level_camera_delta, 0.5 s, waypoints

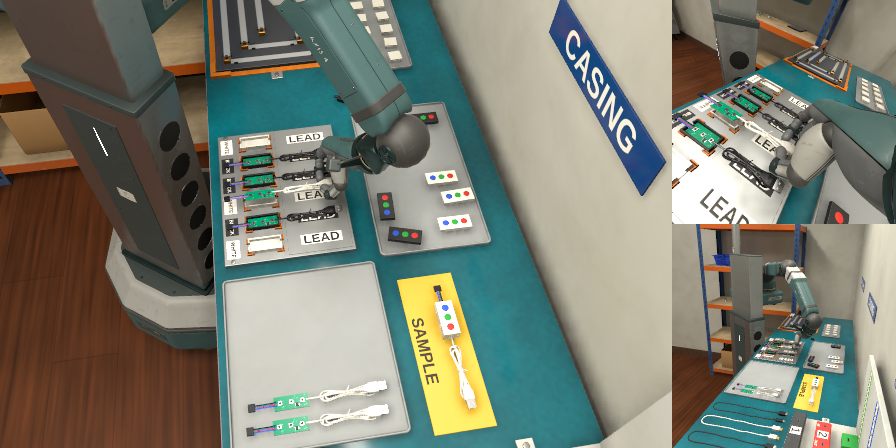R -31 813 638, -36 91 -18, -30 7 95, 4, tips 18 33 106, 18 60 108, 7 44 64. Base. Camera 846, -1 82 57, 100 1 0

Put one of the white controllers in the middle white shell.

R499514502501500501496t500502499i501496498m500500500 B500500500
